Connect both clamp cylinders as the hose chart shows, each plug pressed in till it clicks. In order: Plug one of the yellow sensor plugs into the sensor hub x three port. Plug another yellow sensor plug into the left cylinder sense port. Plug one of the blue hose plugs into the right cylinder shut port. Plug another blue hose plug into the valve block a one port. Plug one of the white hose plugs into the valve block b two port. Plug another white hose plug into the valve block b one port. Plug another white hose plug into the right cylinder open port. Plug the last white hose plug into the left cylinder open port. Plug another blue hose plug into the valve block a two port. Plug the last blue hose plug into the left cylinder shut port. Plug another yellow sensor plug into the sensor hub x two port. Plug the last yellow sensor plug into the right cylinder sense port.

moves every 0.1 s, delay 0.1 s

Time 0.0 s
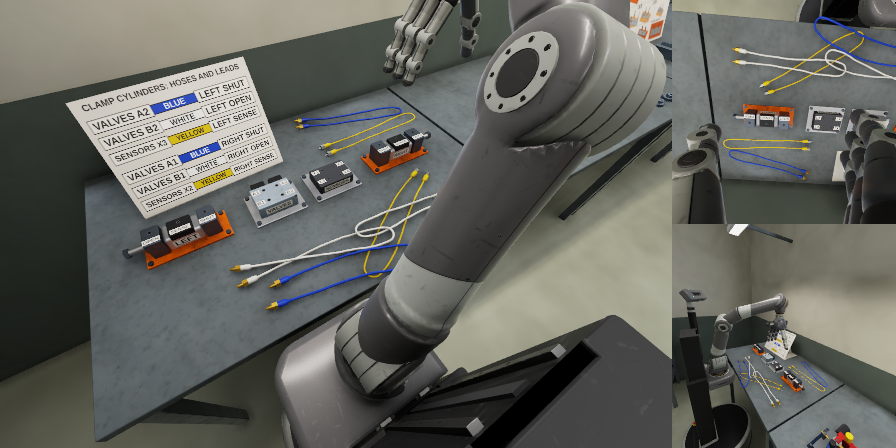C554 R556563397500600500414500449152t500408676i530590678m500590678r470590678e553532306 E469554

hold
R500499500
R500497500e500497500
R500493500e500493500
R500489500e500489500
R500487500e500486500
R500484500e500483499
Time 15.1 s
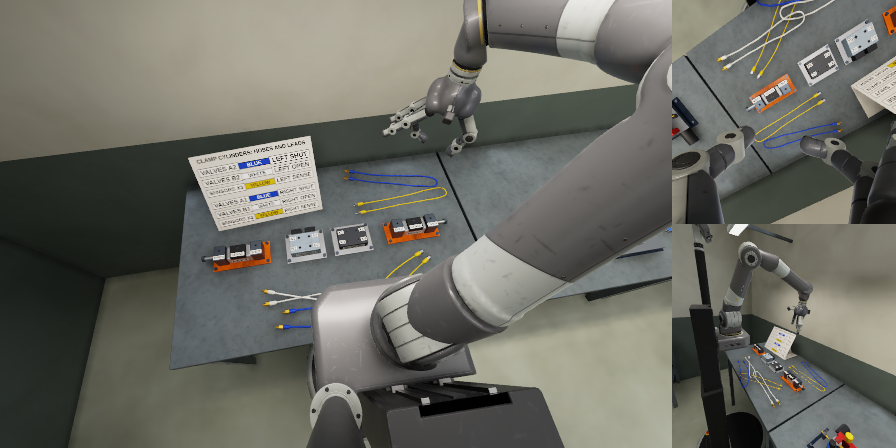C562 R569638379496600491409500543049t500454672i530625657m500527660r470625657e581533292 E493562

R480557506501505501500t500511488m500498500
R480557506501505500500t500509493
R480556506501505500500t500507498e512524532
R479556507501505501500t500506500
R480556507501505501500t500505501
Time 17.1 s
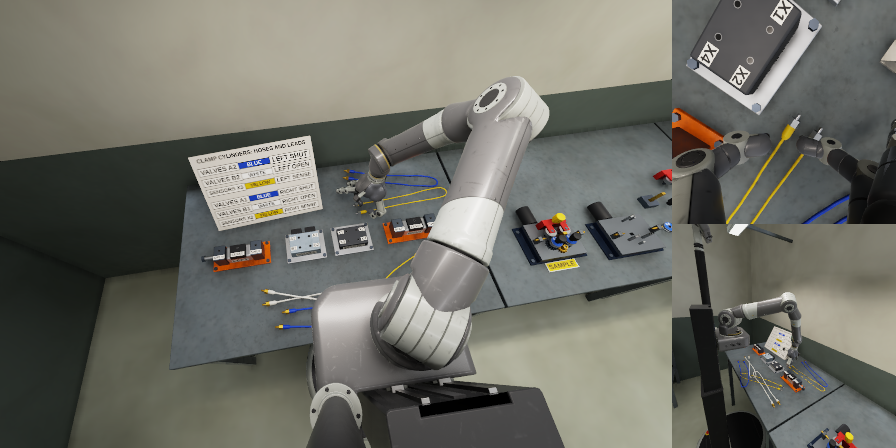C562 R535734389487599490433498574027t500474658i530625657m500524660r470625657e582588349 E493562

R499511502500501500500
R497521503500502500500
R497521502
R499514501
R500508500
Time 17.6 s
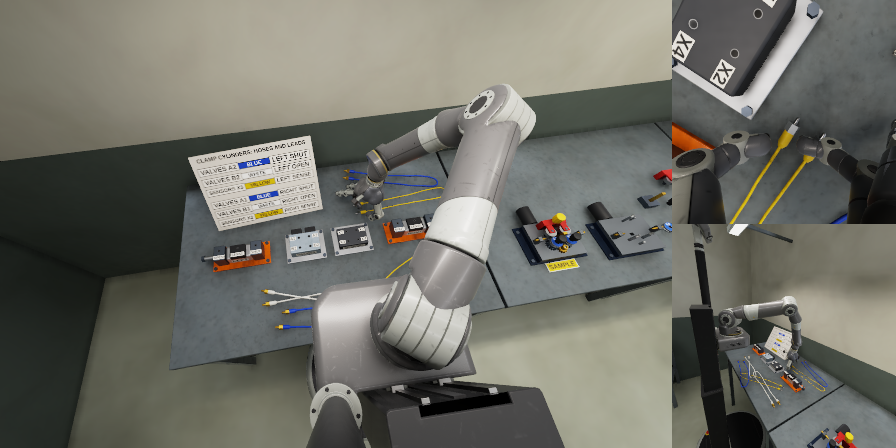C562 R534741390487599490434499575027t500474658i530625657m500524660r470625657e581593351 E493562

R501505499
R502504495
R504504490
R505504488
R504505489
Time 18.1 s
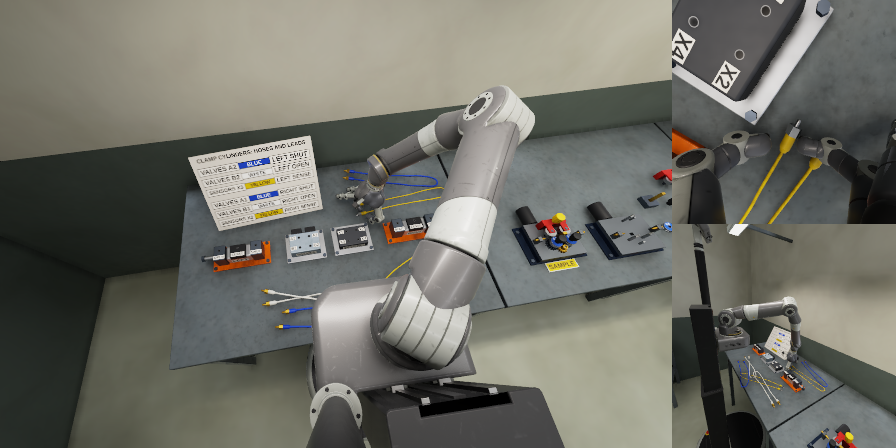C562 R534743388487599491434498575028t500474658i530625657m500525660r470625657e581594352 E493562

R503505491
R502504495
R501502497
Rt500499500i500499501m500498500r500499501
Rt500501499i500497503m500495498r500496503
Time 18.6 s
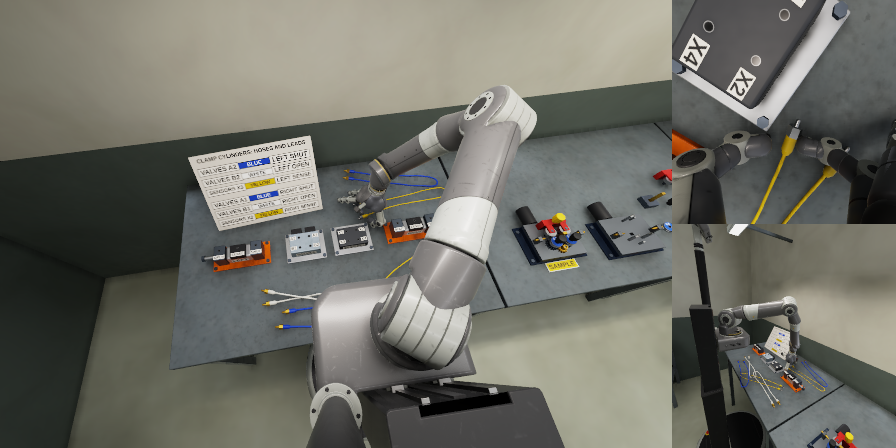C562 R536745385487599491434498575026t500474657i530625657m500524660r470625657e581593351 E493562

Rt500502499i500493506m500492497r500493506
Ri500491507m500494498r500493506
Rt500498502i500503497m500504502r500502498
Rt500503502m500498503r500502498
Rt500504501
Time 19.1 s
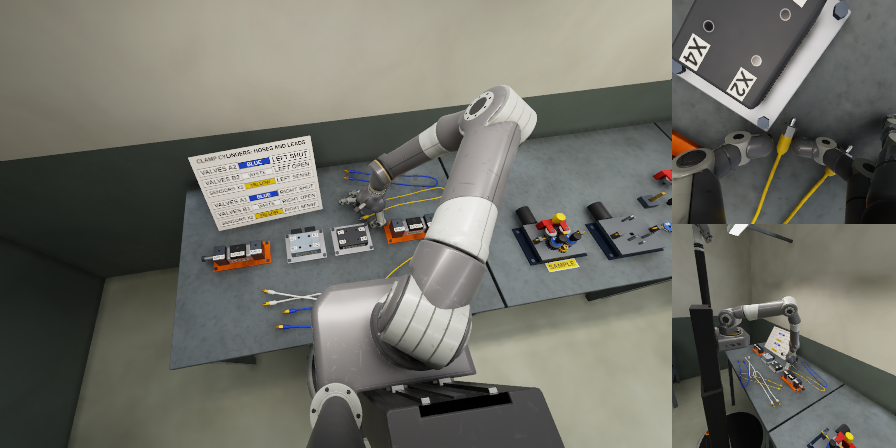C562 R536745385487599492434498575021t500476657i530620661m500520659r470623658e581594351 E493562

Rt500504501
Rt500504501m500495501
Rt500503501m500495501
Rt500498500m500500501
Rt500502499i500498502m500495497r500498502
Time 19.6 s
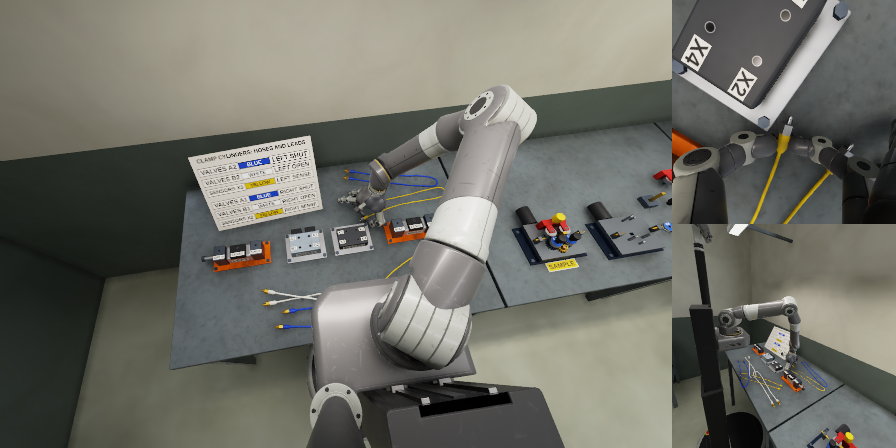C562 R536745385487599491434498575010t500481658i530624657m500514660r470625657e581593351 E493562

Rt500507496i500493506m500488492r500493506
Rt500511494m500482489r500493506
Ri500492506r500493506
Rt500512494i500492506m500483490r500492506
Ri500492506m500483491
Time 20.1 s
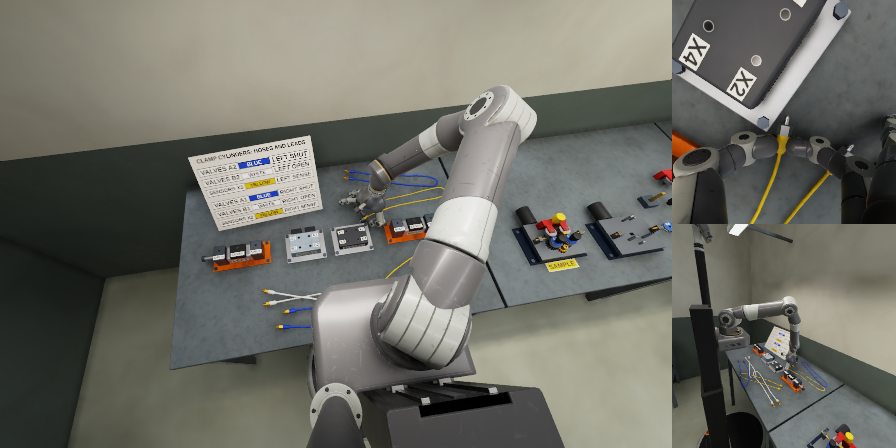C562 R536745385487599492434498575007t500482656i530616664m500512658r470622659e581594351 E493562

Ri500492505m500482491r500492506
Ri500492505m500482490
Ri500492505r500492506
Ri500492505
hold
Ri500492505r500492506
hold
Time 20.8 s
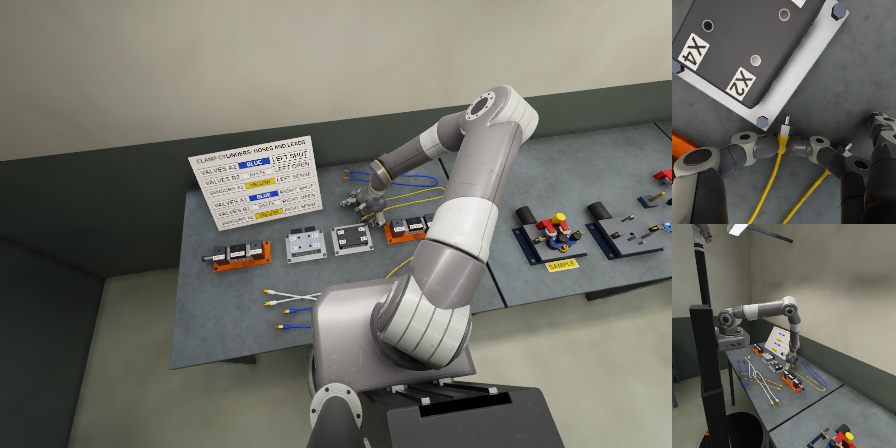C562 R536745385486599492434496575006t500482657i530607671m500512659r470619662e582593351 E493562

hold
R501491498i500495503r500492506
R501477498498501498500e501484495
R498460504499503497500r500492505e498470491
R497450508501507496500r500492505
R495454511503516493500r500492505
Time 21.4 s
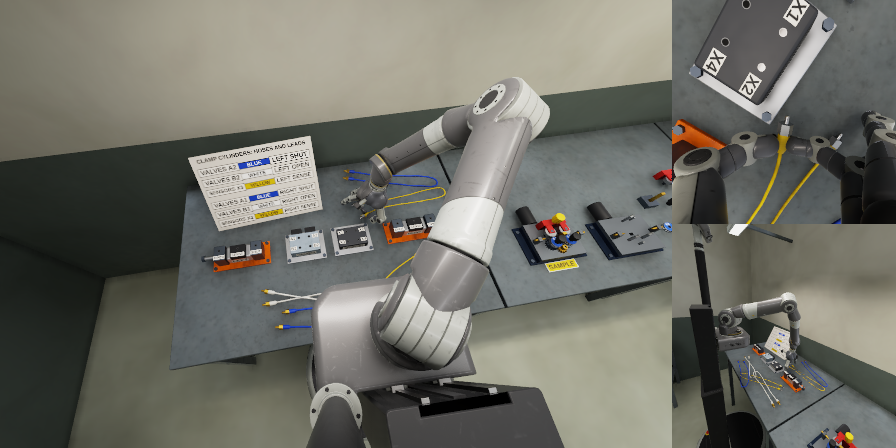C562 R536735385488599492436498577006t500482657i530601674m500512659r470610668e582586348 E493562

R493464513504524490500r500492505
R493473512503527488500r500492504
R493478510503528487500
R493482506502527487500e455484501
R493485503501527487500r500497501e460491502
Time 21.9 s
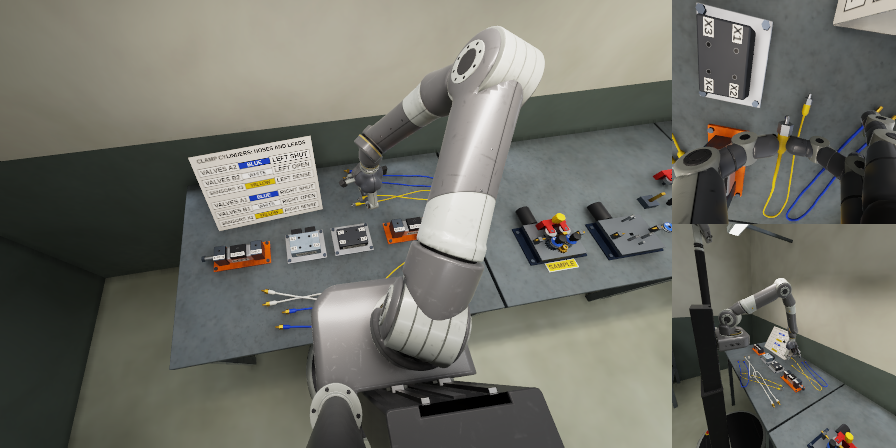C562 R533716391505600500474501597006t500482657i530601674m500512659r470598675e562565346 E493562

R493489501499527486500
R491491499497527486500
R490493496496528487500
R491495493495527488500
R492497491493527488500
